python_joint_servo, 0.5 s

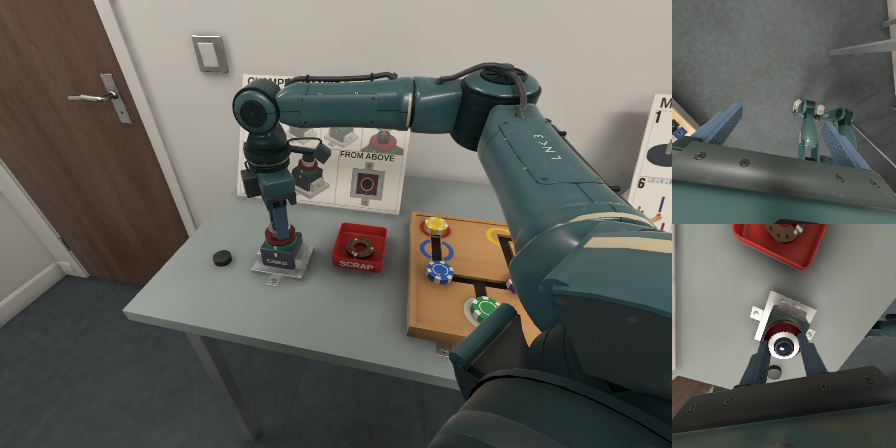R joints 103 45 -101 93 99 -88 151, 495 -227 942, 0 0 -100, -97 24 0, 39. L joints -7 117 23 111 120 -94 29, 355 374 1073, 0 0 -100, 0 -100 0, 110. Torso joints 334. Base. Head -37 38. Camera 98 -53 1275, 62 -48 -62, -61 -79 0
right.servo_j([1.800, 0.782, -1.764, 1.629, 1.732, -1.535, 2.642])
right.gripper.move(0.039)
left.servo_j([-0.117, 2.035, 0.397, 1.936, 2.095, -1.633, 0.504])
left.gripper.move(0.110)
torso.move(0.334)
base.move(0.000, 0.000, 0.000)
head.move(-0.654, 0.666)

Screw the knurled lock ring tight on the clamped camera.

right.servo_j([1.800, 0.783, -1.763, 1.630, 1.732, -1.535, 2.651])
right.gripper.move(0.054)
head.move(-0.651, 0.666)
